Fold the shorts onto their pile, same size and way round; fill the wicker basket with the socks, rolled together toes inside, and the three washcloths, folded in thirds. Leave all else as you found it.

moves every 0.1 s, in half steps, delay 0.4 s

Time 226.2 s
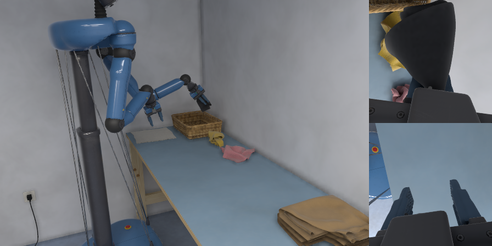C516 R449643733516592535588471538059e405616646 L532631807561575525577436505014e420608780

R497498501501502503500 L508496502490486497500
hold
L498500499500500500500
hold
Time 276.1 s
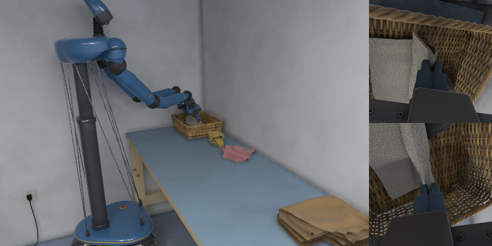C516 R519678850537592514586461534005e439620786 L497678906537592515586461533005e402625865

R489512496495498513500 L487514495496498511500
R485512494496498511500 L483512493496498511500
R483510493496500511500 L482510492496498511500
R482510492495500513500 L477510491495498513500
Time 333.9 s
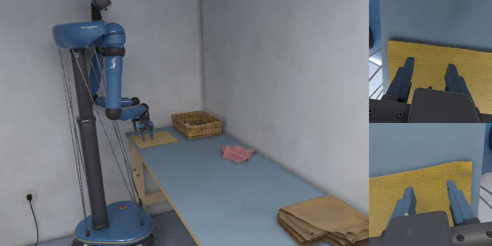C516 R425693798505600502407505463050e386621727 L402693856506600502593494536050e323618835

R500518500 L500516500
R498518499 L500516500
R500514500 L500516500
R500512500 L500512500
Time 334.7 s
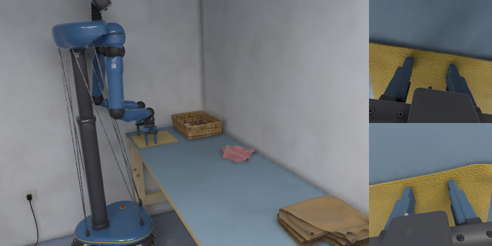C516 R429702801500600500407500462053e389622735 L407702857500600500593500537053e333621837

R500506500500500500508
hold
hold
hold
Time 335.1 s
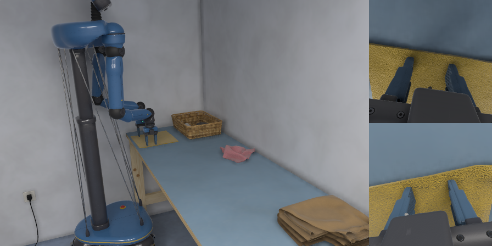C516 R429702801500600500407500463053e389622735 L407702857500600500593500537050e333621837

L500506500500500500503
hold
hold
R500504500500500500490 L500506500499500502490
R500504500500500500490 L499506502499500502490
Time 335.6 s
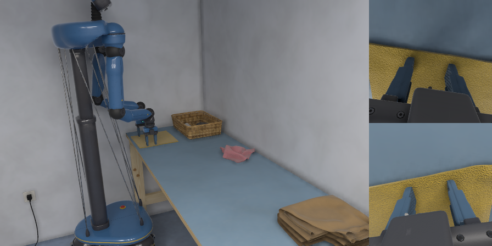C516 R430702801500600500407500463051e389622735 L407702857500600500593500537050e333621837

R500504500499500502490 L499506502500500500490
hold
R500504500500500500490 L498506499499500502490
R500504500500500500490
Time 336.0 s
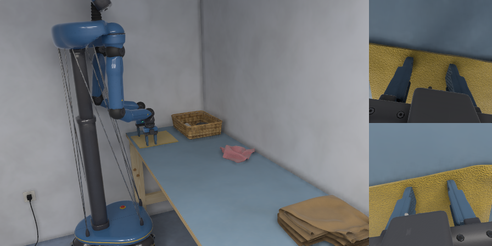C516 R430702801500600500407500463051e389622735 L407702857500600500593500537053e333621837

R500504500500500500490
R500504500500500500490
R500504500500500500504
hold
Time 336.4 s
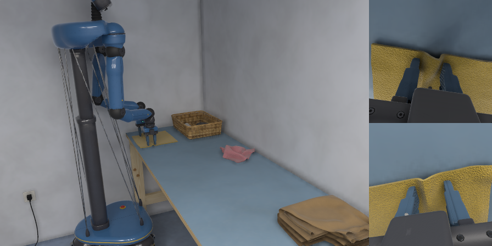C516 R430702801500600500407500463041e389622735 L407702857500600500593500537034e333621837

R500504500500500500490 L497506501500500500490
R500504500500500500490 L498506499500500500490
R498504499500500500490 L498506499499500502490
R499504497500500500490 L497506501499500502490
R501506498499500502490 L497506501500500500490
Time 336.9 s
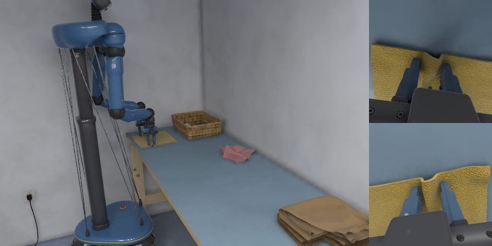C516 R430702801500600500407500463032e389622735 L407702857500600500593500537034e333621837

R500504500499500502490 L497506501500500500497
R500504500500500500490
R500506500500500500490
hold
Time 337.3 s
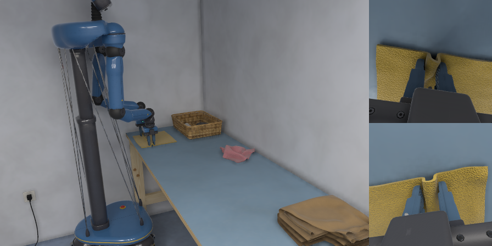C516 R430702801500600500407500463026e389622735 L407702857500600500593500537016e333621837

hold
hold
hold
R500504500500500500492 L500506500499500502491
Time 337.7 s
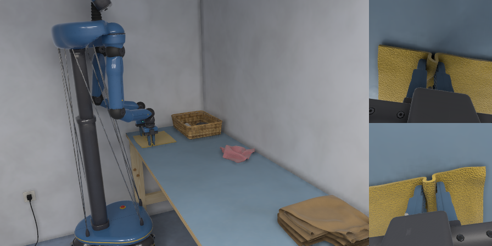C516 R430702801500600500407500463016e389622735 L407702857500600500593500537017e333621837

R500504500500500500492 L500506500499500502491
R500504500500500500494 L497506501500500500491
R498504499500500500494
R498504499500500500494 L500506500500500500492
L500506500499500502494
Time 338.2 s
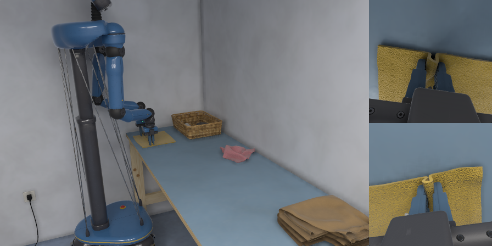C516 R430702801500600500407500463012e389622735 L407702857500600500593500537017e333621837

L500506500499500502494
L500506500500500500494
L498506499500500500495
L497506501500500500495
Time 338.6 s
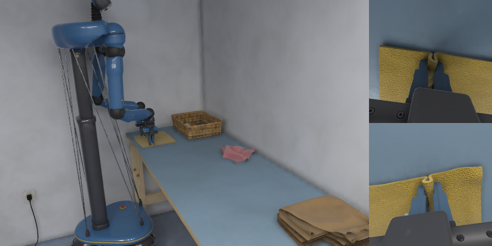C516 R430702801500600500407500463011e389622735 L407702857500600500593500537012e333621837

hold
hold
R502496501 L501496503500500500500
R503486502501500498500 L502486504501500498500
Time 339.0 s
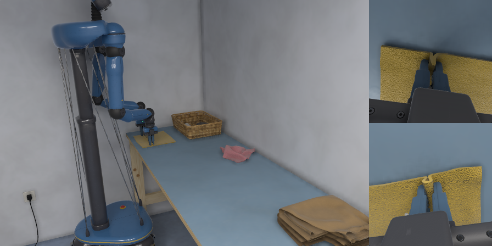C516 R429702801500600500407500463011e389622735 L407702857500600500593500537005e333621837

R507476504500500496500 L504478505502500497500
R507470504500500496500 L503470506502498497500
R506466506503500495500 L505466508502498497500
R506464506503502495500 L506464506501500494500
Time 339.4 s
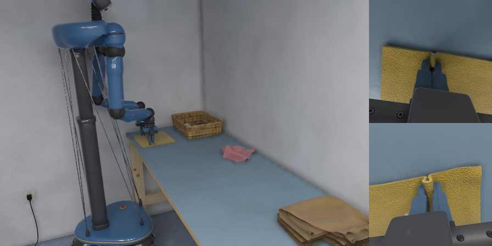C516 R430702801500600500407500463011e389622735 L407701857501600500593499537005e333621837

R509462505501502494500 L508462507502500492500
R511462509501500494500 L508462510503500495500
R513462510502500492500 L512462512504500493500
R516460512503500490500 L516462512503500490500
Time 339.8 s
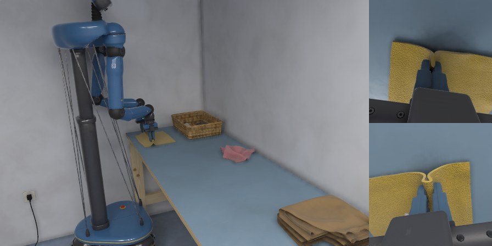C516 R431695802504600502407504463011e389622734 L408695859503600501593496538005e331620837

R518458513504500489500 L520460514504500489500
R521456515504500489500 L523456516505500487500
R525456517505500487500 L527454518505500487500
R527454518506500485500 L528454519506500485500
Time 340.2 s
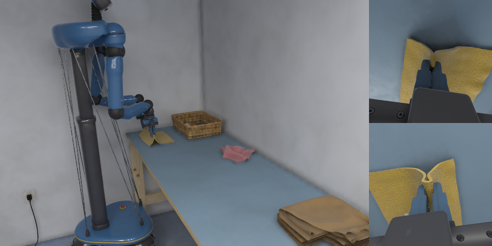C516 R434686804509599503407510464011e388622733 L411686861509600503592490537005e329620836

R528452519506502485500 L530452520506502485500
R530452520506502485500 L530452520506502485500
R528454519505500484500 L530454520506500485500
R527454518504500486500 L530454520506500485500
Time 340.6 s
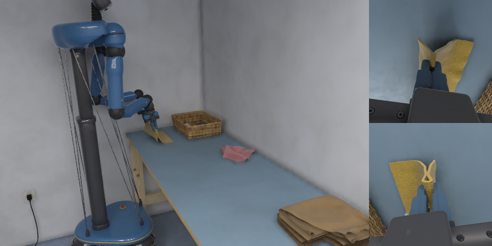C516 R439677807519598507409520464011e389622733 L416677864518598507591480537005e329620835

R527454518505500487500 L527452521506500485500
R527452518505500487500 L527452518506500485500
R525452517505500487500 L527452518506500485500
R525450517506500485500 L527452518506500485500
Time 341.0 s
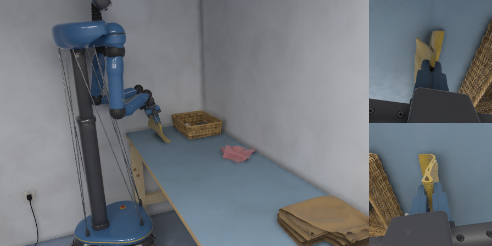C516 R445666811530595511412532466011e390622735 L422666869529595511588469535005e331620835

R527450518505500484500 L527452518505500487500
R527452518504500486500 L527452518505500487500
R528454519504500489500 L527452518505500487500
R528456519504500489500 L527454518505500487500
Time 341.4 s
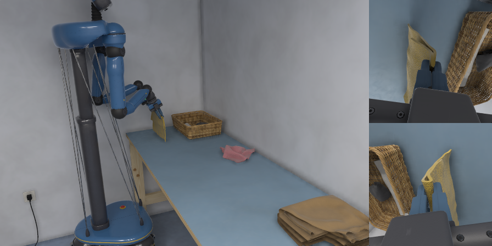C516 R451656815539591515415542467011e391622738 L428656873539591515584458533005e333621835

R529460517504500489500 L528460519504500489500
R529462517503500490500 L530462520503500490500
R530464520502500492500 L530464520503498490500
R531466523504500493500 L532466521505498491500
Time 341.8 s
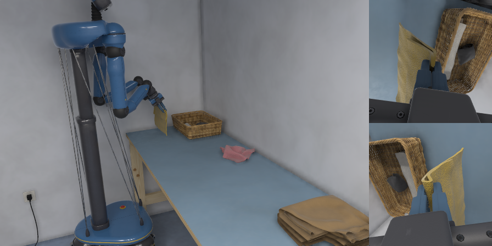C516 R457645820548586518420551469011e394623742 L434645877548586518580449531005e336621836

R533468522504500493500 L532468524504500493500
R535466523502500492500 L534468525501500494500
R536468526501500494500 L536468526502500492500
R537472524501500494500 L536470526504500493500
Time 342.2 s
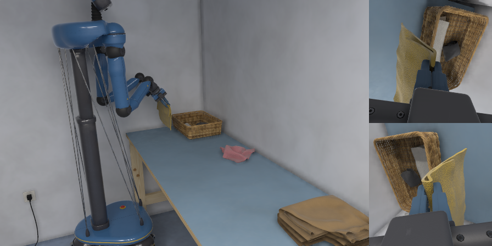C516 R463637824554582520424557470011e397623748 L441637881554582521576442530005e342622838

R535474523503500495500 L537474524503500495500
R536478521502500497500 L536478521502500497500
R537484520502500497500 L535484519502500497500
R536488517 L535488519
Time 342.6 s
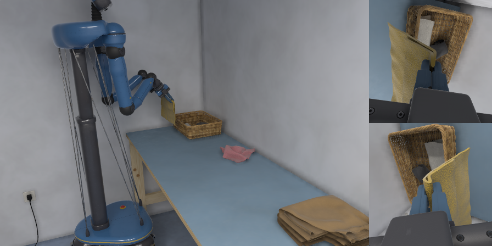C516 R471630829557579522427562471010e401622755 L448630887558579523573438529005e351623842

R535492516500500500500 L536494517
R536496514499500502500 L537496515500500500500
R536500514498500503500 L537498515498500503500
R538500513497500505500 L537500515497500505500
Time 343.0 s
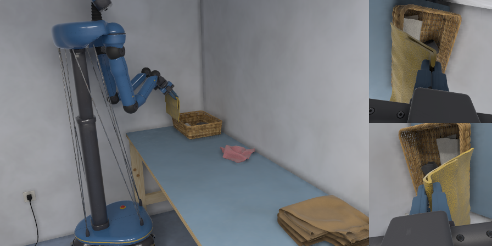C516 R479626834560577523428564472010e406620761 L457626891559577524572436528005e359622846

R537500515499500506500 L537500515497500505500
R536500514499500506500 L536500514499500506500
R532498512497500505500 L532500512499500506500
R529498510497500505500 L526498511497500505500
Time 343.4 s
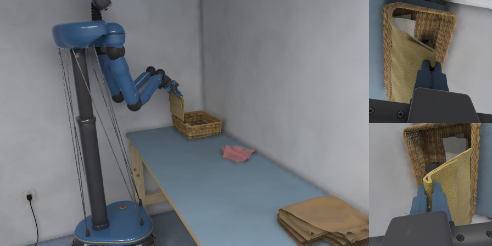C516 R487625837558578522427562472010e411618767 L465625895558578523573438529005e368621851

R523498509499500506500 L520498509498500503500
R515498506 L517498507498500503500
R508500502499500502500
L502498501
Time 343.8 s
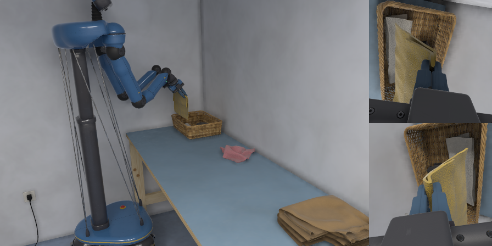C516 R495625840555581521424558471010e418615772 L473626898554581521576442530005e377618855

hold
hold
hold
hold
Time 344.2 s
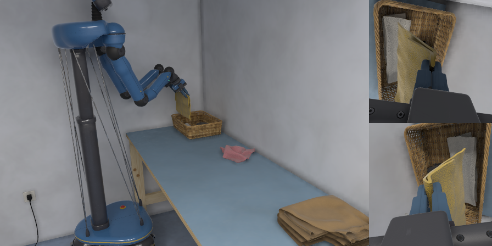C516 R499625841552583520423556470011e421613775 L476626899553583520577444530005e382616857

R500506500 L500506500
R500520500e500518500 L500520500e500518500
R498536499e500536500 L498536499e500536500
R499548497e498544499 L498548499e498544499
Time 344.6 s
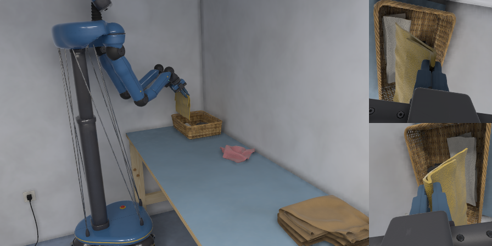C516 R498625841553583520423556470011e421613775 L476625899553583520577444530005e382616857

R500546500e499542497 L500548500e498542499
R500542500e500540500 L500542500e500540500
R500538500e502540501 L500538500e502540501
R500538500e502540501 L500536500e502540501
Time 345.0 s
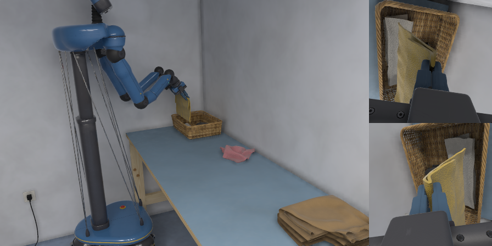C516 R498631841552583520423556470011e421617775 L476631899553583520577444530005e381620857

R498530499e502538504 L500530500e506538501
R498514499e504526505 L500514500e506526501
R500502500
hold
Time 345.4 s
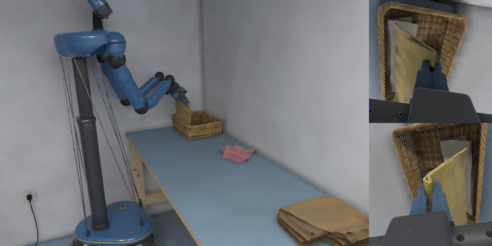C516 R498641841553583520423556470010e421626775 L476641899553583520577444530005e381629857

hold
hold
hold
hold
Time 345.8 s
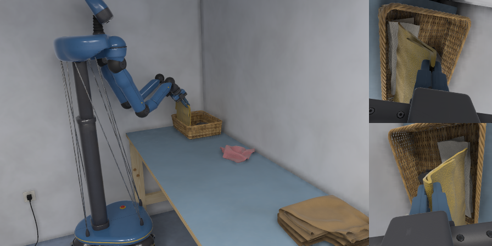C516 R498644841553583520423556470010e421632775 L476644899553583520577444530005e382635857

hold
hold
hold
hold
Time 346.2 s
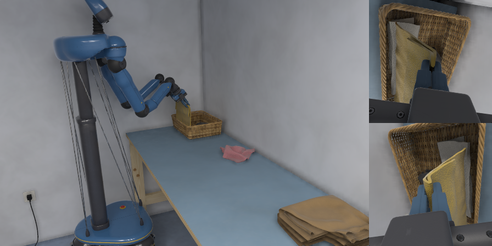C516 R498644841553583520423556470010e421631775 L476644899553583520577444530005e382635857

hold
hold
hold
hold
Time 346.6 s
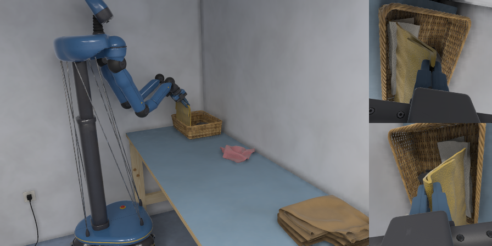C516 R498644841553583520423556470010e421632775 L476644899553583520577444530005e382635857

hold
hold
R500504500499500502500 L498504499500500504500
R500510500499500506500 L500510500499500506500
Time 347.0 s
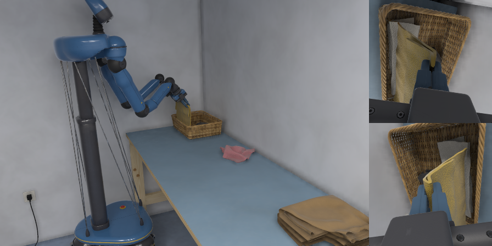C516 R498644841553583520423556470010e421632775 L476644899553583520577444530005e382635857

R503514499498500508500 L503512499499500506500
R503516499498500508500 L503514499498500508500
R502516501496500507500 L503514499498500508500
R502514501497500505500 L503514499499500506500
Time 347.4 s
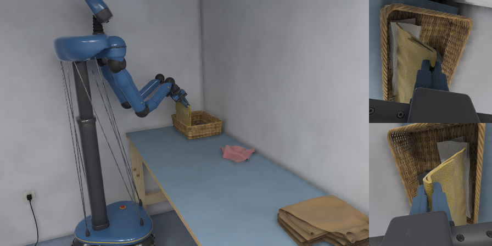C516 R498645841552583520422555470011e421631775 L476645899551584520578445530005e382634857

R503512502500500504500 L503514502500500504500
R505512503 L505512503498500503500
R508510502499500502500 L506510501
R508510502 L508510502
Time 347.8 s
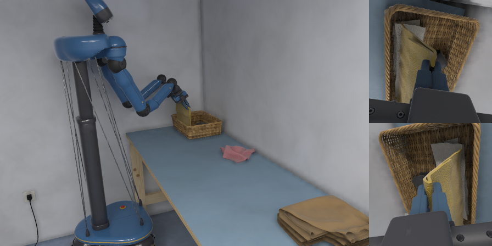C516 R499648842547586518419550469011e423630776 L476648899547586519581450531005e384634858

R508512502499500502500 L510512503
R510512503 L511512504501500503500
R515512506 L513510505
R518512508 L517512507499500502500
